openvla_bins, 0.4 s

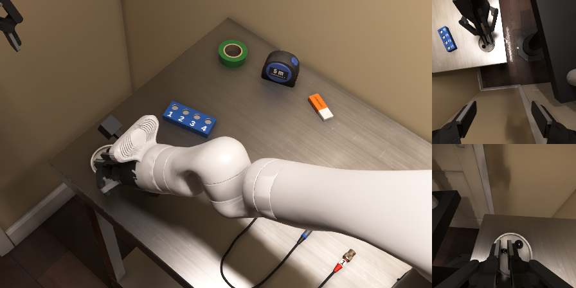R -189 31 881, -66 -4 75, 58 -66 48, 11. L -346 -129 759, 7 56 83, -74 58 -33, 85. Camera 796, 6 -55 -83

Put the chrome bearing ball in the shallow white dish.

128 128 128 128 129 127 76 128 128 128 128 128 128 255
